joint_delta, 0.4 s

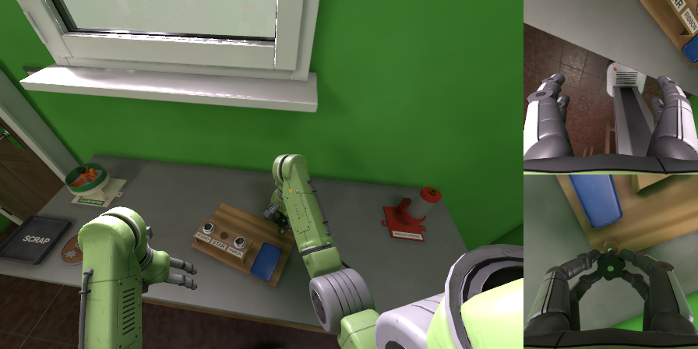R joints -2 -15 71 52 127 139 96, 498 -181 123, 0 0 -100, 84 54 0, 26, tips 19 -22 147, 18 21 147, -18 23 147, -18 -22 147. L joints -3 -62 96 84 105 165 -161, 343 182 202, 0 0 -100, 0 -100 0, 126, tips 18 74 147, 18 -74 147, -18 -74 147, -18 74 147. Torso joints 793. Base. Camera 110 -18 800, 67 -15 -73, -22 -98 0

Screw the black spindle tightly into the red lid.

R499491579465442573442480t500516494i500478491m500476491r500522491 L500499500501500500500500 B500500500
